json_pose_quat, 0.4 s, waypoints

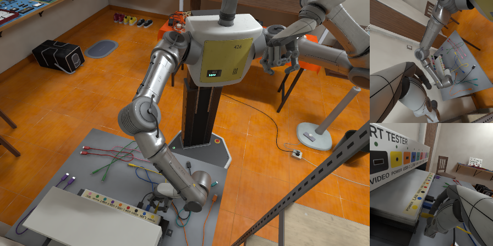R 588 -384 53, 25 -35 -90, -59 -80 14, 0, tips 18 41 122, 20 61 123, 7 48 68, -11 47 60. L 442 30 568, 50 0 -86, 13 99 8, 17, tips 16 -28 122, 17 -74 124, 7 -47 80, -11 -43 71. Base. Camera 879 -369 923, -63 17 -76, 21 98 4
{"right": {"position": [0.588, -0.384, 0.053], "rotation": [0.132, 0.931, -0.289, 0.177], "gripper": 0.000, "thumb": [0.018, 0.041, 0.122], "index": [0.020, 0.061, 0.123], "middle": [0.007, 0.048, 0.068], "ring": [-0.011, 0.047, 0.060]}, "left": {"position": [0.442, 0.030, 0.568], "rotation": [0.260, 0.075, 0.962, 0.022], "gripper": 0.017, "thumb": [0.016, -0.028, 0.122], "index": [0.017, -0.074, 0.124], "middle": [0.007, -0.047, 0.080], "ring": [-0.011, -0.043, 0.071]}, "base": [0.000, 0.000, 0.000]}

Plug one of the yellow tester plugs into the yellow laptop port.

{"right": {"position": [0.590, -0.384, 0.052], "rotation": [0.134, 0.930, -0.289, 0.183], "thumb": [0.021, 0.070, 0.107], "index": [0.025, 0.034, 0.103]}, "left": {"gripper": 0.016, "index": [0.018, -0.074, 0.124]}}
